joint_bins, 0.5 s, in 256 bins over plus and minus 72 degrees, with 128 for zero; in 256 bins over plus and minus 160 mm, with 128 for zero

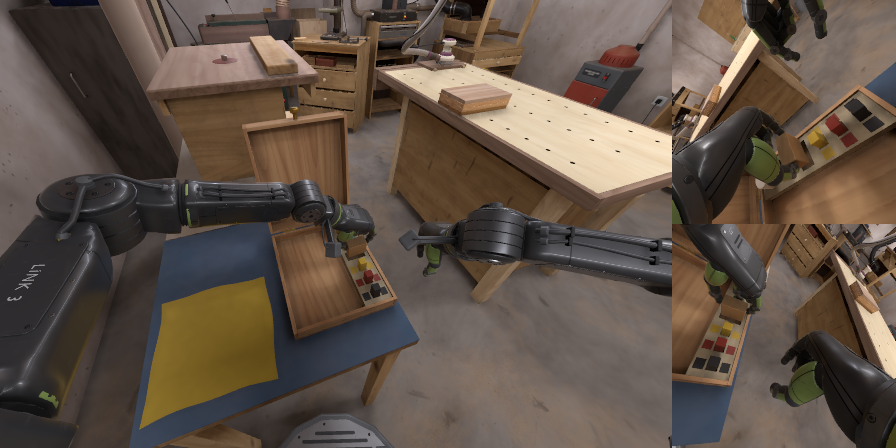R joints 83 61 -90 133 48 -78 76, 424 -201 134, -1 -1 -100, 100 0 -1, 20, tips 15 22 124, 15 72 126, 6 43 74, -10 40 66, -22 40 59. L joints 89 19 -105 89 78 -32 1, 519 -64 89, 19 -3 -98, -30 95 -8, 29, tips 15 -17 124, 15 -76 125, 7 -45 63, -10 -43 56, -22 -42 51. Torso joints 431. Base. Camera 104 -3 577, 70 -1 -71, -2 -100 0

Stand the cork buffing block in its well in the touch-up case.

127 128 127 128 127 129 128 52 128 128 128 128 128 128 128 128 128 128 128 128 128 128 128 126 128 126 128 127 130 128 36 128 128 128 128 128 128 128 128 128 128 128 128 128 128 128 131 128 128 128
